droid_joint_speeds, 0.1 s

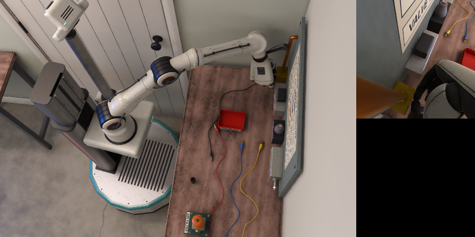R joints -36 50 51 -39 83 107, 732 438 83, 24 52 -82, 15 -86 -49, 0, tips 25 55 152, 27 77 154, 9 63 94, -14 57 85, -31 57 76. Torso joints 458. Base. Camera 727 -517 1739, -21 34 -92, 95 29 -11

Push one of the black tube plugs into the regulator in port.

[0.00, 0.00, 0.00, 0.00, 0.00, 0.00, 0.89, 0.000, 0.012, 0.009, 0.000, 0.000, 0.000, 0.000, 0.000, 0.000, 0.000, 0.000, 0.000, 0.000, 0.000, 0.000, 0.000, 0.000, 0.000, 0.00]
